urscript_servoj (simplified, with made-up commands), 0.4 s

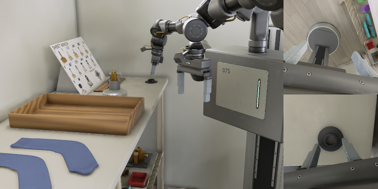R joints 58 138 -88 69 -66 34 -112, -95 -820 48, 16 -13 -98, -61 -79 0, 54. L joints 144 -3 -95 113 -56 45 -143, 313 -43 169, 0 0 -100, 0 -100 0, 110. Torso joints 565. Base. Camera 1045 721 468, -55 -79 -27, -82 57 -2
right: servoj([1.0057, 2.4129, -1.5402, 1.2063, -1.1551, 0.6008, -1.9490])
right: rq_move(129)
left: servoj([2.5049, -0.0457, -1.6589, 1.9663, -0.9845, 0.7858, -2.4951])
left: rq_move(0)
set_torso([0.565])
set_base([0.000, 0.000, 0.0000])

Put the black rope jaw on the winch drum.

right: servoj([1.0608, 2.3926, -1.5655, 1.2191, -1.1449, 0.5475, -1.9350])
left: servoj([2.5038, -0.0449, -1.6593, 1.9678, -0.9840, 0.7844, -2.4947])
set_base([0.000, 0.000, -0.0001])
